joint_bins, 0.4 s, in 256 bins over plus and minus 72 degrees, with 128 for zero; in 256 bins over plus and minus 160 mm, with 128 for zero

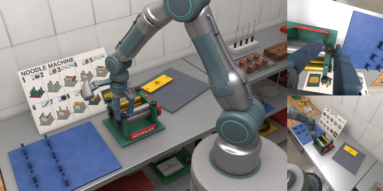R joints -15 23 118 7 36 28, 488 139 145, 4 8 -100, 31 95 9, 34. Torso joints 233. Base. Camera -326 705 928, 62 -54 -57, -68 -73 -5

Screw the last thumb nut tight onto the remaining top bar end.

128 129 127 128 136 43 97 128 128 128 128
